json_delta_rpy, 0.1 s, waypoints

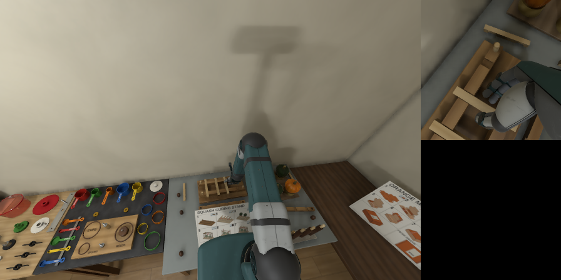R 563 -3 92, 26 58 -77, 11 -81 -58, 27, tips 15 26 124, 24 68 125, 7 68 126. Base. Camera 23 167 1033, 73 -6 -68, -8 -100 0

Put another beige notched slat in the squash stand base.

{"arm": {"position": {"x": -1.0, "y": -9.4, "z": 41.0}, "rotation": {"roll": 0.1, "pitch": 0.1, "yaw": 0.5}, "grip": 0.33, "thumb": {"thumb_x": 0.0, "thumb_y": -3.1, "thumb_z": 0.0}, "index": {"index_x": 0.0, "index_y": 2.2, "index_z": 0.0}, "middle": {"middle_x": 0.0, "middle_y": 3.1, "middle_z": -0.2}}}
